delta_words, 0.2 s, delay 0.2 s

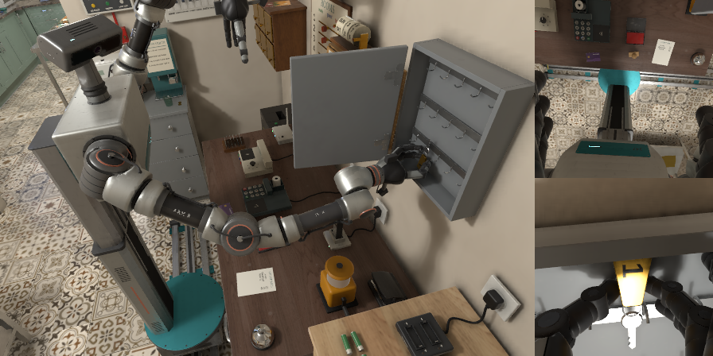R 403 608 743, 96 0 30, -30 0 96, 18, tips 0 -12 144, 23 74 147, 0 24 149, -23 36 146. L -107 319 969, 0 100 0, 23 0 -97, 126, tips 0 76 145, 23 -74 147, 0 -74 147, -23 -74 147. Base. Camera 1861, -5 65 76, 100 8 0

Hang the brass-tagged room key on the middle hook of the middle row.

R left 23 up 2 near 8 tipaway 0 close 14t500505498i500501500m500492497r500500500 L right 0 B500500500
